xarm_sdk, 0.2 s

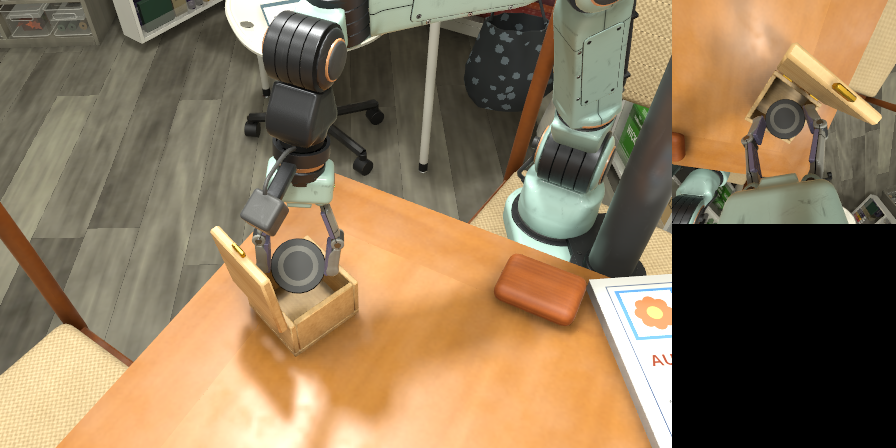R 320 213 820, 10 12 -99, 99 0 10, 50. Camera 262 569 1252, 4 -68 -73, -100 -1 -4
arm.set_servo_cartesian([319.6, 212.8, 820.5, 174.0, -7.1, 90.8])
arm.set_gripper_position(458)

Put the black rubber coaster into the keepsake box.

arm.set_servo_cartesian([321.3, 214.5, 800.3, 174.1, -7.6, 90.1])
arm.set_gripper_position(369)
